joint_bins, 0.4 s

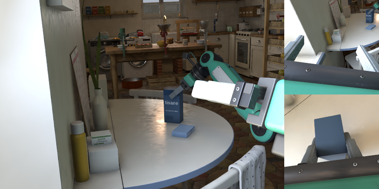R joints 15 28 73 88 25 -82 141, 366 -868 906, 62 -41 -67, -55 -83 0, 49. L joints 23 25 -20 127 79 -53 130, 505 30 1113, 31 -95 -7, -88 -25 -41, 110. Torso joints 658. Camera 676 389 1222, -13 -96 -23, -99 15 -5

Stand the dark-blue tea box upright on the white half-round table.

128 128 128 128 128 129 127 109 128 128 128 128 128 128 128 255 128
